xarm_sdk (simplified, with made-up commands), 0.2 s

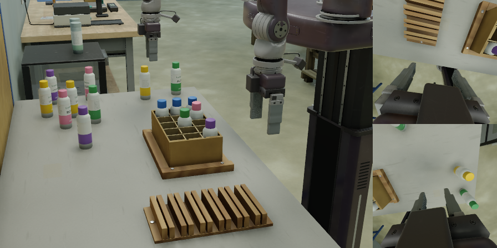R 332 -466 198, 1 1 -100, -16 -99 -1, 47. L 302 236 196, 1 0 -100, -15 -99 0, 94. Base. Camera 906 1162 625, -37 -85 -37, -92 40 0
right.set_servo_cartesian([331.5, -466.2, 197.6, -179.6, -0.4, -9.1])
right.set_gripper_position(421)
left.set_servo_cartesian([302.0, 236.5, 196.3, -179.9, -0.3, -8.7])
left.set_gripper_position(847)
base.move(0.0, 0.0, 0.0)

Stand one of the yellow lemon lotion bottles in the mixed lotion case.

right.set_servo_cartesian([325.7, -522.8, 193.4, -180.1, -0.4, -9.2])
left.set_servo_cartesian([302.3, 236.7, 196.4, -179.9, -0.3, -8.7])
base.move(-0.1, 0.0, 0.0)
